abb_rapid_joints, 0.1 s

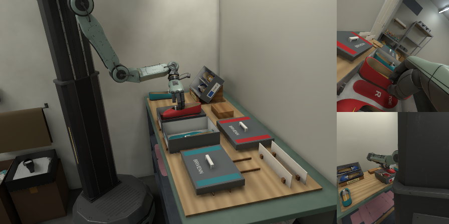R joints -66 14 76 -51 -106 104, 421 327 132, 20 -17 -97, 67 -69 26, 0, tips 20 46 148, 31 64 150, 8 64 150, -14 51 68. Torso joints 824. Base. Camera 1367 -787 767, -62 66 -41, 75 66 -7
MoveAbsJ [-65.6,14.5,76.4,-50.5,-105.9,103.7], vmax, fine, tool0;
g_MoveTo 0.0;
Set_thumb [19.6,45.9,148.5];
Set_index [30.7,63.8,149.9];
Set_middle [8.4,64.1,149.8];
Set_ring [-14.3,51.3,67.7];
Set_torso [823.6];
Set_base [0.0,0.0,0.0];

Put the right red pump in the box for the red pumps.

MoveAbsJ [-65.6,14.9,72.1,-49.7,-103.5,106.6], vmax, fine, tool0;
Set_thumb [20.6,57.9,144.5];
Set_index [29.5,57.5,147.9];
Set_middle [7.2,57.3,146.8];
Set_ring [-14.3,51.3,67.6];
Set_base [0.1,0.0,0.0];
